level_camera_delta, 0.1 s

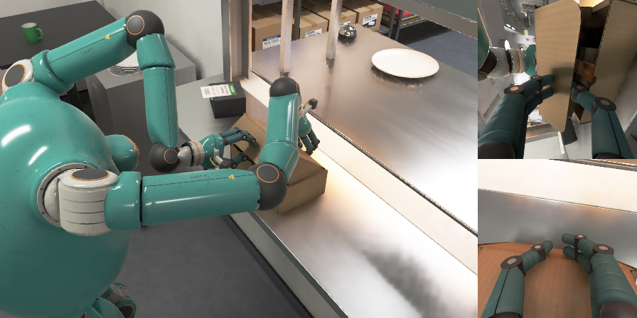R 174 754 1008, 30 91 28, 68 0 -73, 14, tips 0 -16 146, 12 15 146, -12 16 147. L 18 683 914, 82 25 51, -21 97 -14, 16, tips 0 21 147, 12 -12 147, -12 -12 147. Base. Camera 1737, -1 62 78, 100 1 0

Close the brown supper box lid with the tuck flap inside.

R497503499500500500501t500498500i500500500m500497499 L507512504492500512518t500510497i500485499m500485499 B500500500
